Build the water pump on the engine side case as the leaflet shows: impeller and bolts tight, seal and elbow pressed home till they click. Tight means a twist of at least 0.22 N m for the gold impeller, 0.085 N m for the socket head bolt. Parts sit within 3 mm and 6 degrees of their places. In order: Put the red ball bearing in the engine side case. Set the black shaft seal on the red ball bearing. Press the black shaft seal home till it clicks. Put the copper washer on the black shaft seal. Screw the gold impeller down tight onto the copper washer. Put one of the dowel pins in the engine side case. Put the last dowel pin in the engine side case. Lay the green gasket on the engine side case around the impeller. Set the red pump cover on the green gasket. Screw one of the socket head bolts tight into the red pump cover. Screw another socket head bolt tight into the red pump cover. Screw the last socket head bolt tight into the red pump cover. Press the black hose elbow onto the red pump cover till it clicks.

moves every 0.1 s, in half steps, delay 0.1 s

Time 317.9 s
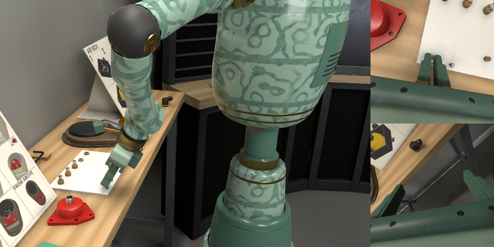C522 R534621649423562515547539579110e635546647 L452636482453588507513499599006e477531433

hold
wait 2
L500468500
L501436503500502500500
L498416520500508500500
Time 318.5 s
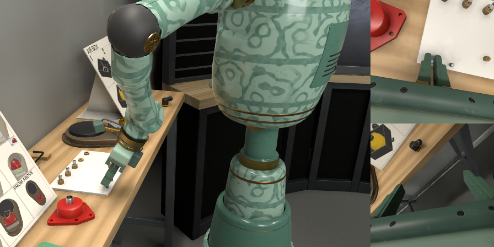C522 R534621649423562515547539579110e635546647 L452632482453588507513499599006e477526432

L497414540500516500500
L496434570500520500500
L495458592500520500500
L495480608500520500500
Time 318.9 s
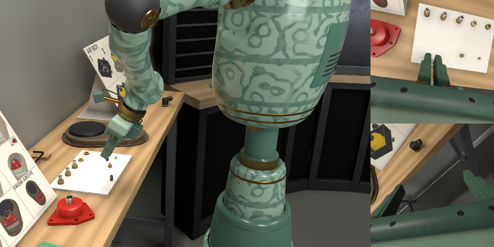C522 R534621649423562515547539579110e635546646 L451617493454588512524499597006e476522432

L494490610500518500500
L494494610500518500500
L496496609500520500500
L496496609502520501500e472564564
